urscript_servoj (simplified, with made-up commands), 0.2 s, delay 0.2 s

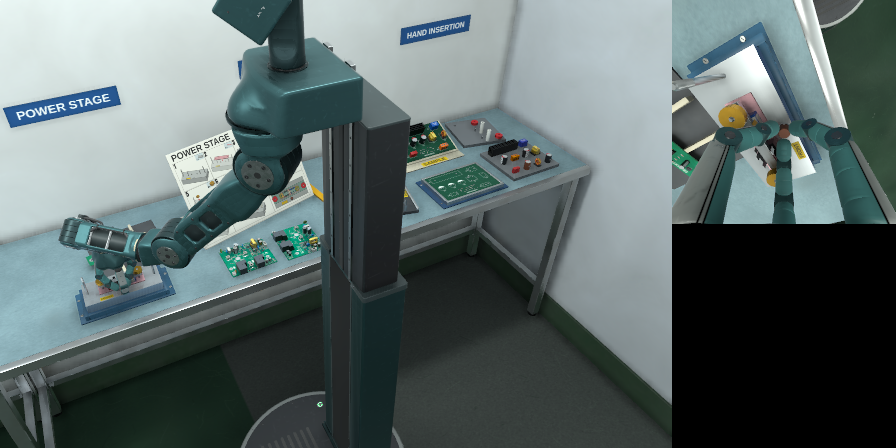R joints 40 37 55 -39 -100 -81, 401 -363 66, 0 0 -100, 80 60 0, 15, tips 0 -16 153, 14 8 152, -14 8 152. Torso joints 741. Base. Camera 350 872 1145, -33 -71 -62, -90 43 -1
servoj([0.7039, 0.6433, 0.9591, -0.6893, -1.7381, -1.4188])
rq_move(229)
set_thumb([0.000, -0.016, 0.153])
set_index([0.014, 0.008, 0.152])
set_middle([-0.014, 0.008, 0.152])
set_torso([0.741])
set_base([0.000, 0.000, 0.0000])

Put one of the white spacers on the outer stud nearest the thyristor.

servoj([0.7069, 0.6322, 1.0475, -0.6994, -1.7931, -1.4753])
rq_move(227)
set_thumb([0.000, -0.017, 0.153])
set_index([0.013, 0.008, 0.153])
set_middle([-0.013, 0.008, 0.152])
set_base([0.000, 0.000, -0.0002])
